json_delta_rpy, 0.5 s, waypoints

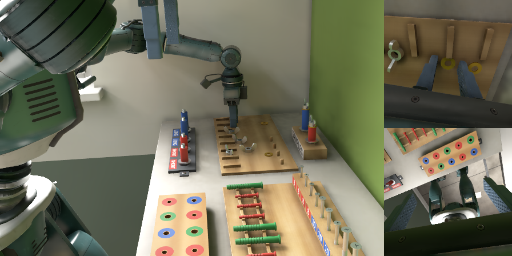R 349 -50 1229, 0 0 -100, 0 -100 0, 110. L 393 565 870, 1 0 -100, 0 100 0, 33. Base. Camera 512 -681 1333, -19 92 -36, 98 18 -7

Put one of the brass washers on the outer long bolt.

{"right": {"position": {"x": 0.1, "y": 0.1, "z": -0.6}}, "left": {"rotation": {"roll": 0.3, "pitch": 0.3, "yaw": 0.6}, "grip": 0.00}, "base": {"forward": -0.6, "left": -0.2, "turn_left": 0.0}}
